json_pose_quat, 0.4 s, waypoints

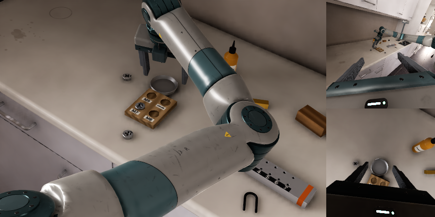R 692 -535 951, 31 -14 -94, -42 -91 0, 92. L 627 99 1196, -3 -96 -27, -96 -5 28, 128. Camera -245 -336 1727, 71 -15 -68, -15 -99 6
{"right": {"position": [0.692, -0.535, 0.951], "rotation": [0.035, 0.962, -0.213, 0.169], "gripper": 0.092}, "left": {"position": [0.627, 0.099, 1.196], "rotation": [0.490, 0.635, -0.483, 0.351], "gripper": 0.128}}

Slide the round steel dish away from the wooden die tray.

{"right": {"position": [0.695, -0.534, 0.924]}}
